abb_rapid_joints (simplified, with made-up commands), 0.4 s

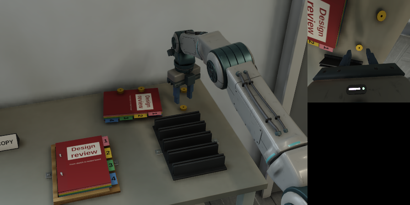R joints 66 68 -8 45 8 68 -19, 316 -657 56, 0 0 -100, -80 -61 0, 46. Torso joints 469. Base. Camera 319 469 848, 7 -81 -59, -100 -8 -2
MoveAbsJ [65.8,67.8,-8.1,44.8,8.2,67.6,-19.3], v10, fine, tool0;
g_MoveTo 45.9;
Set_torso [468.9];
Set_base [0.0,0.0,0.0];

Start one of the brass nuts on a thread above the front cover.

MoveAbsJ [65.9,68.3,-8.1,44.1,8.2,67.9,-19.3], v10, fine, tool0;
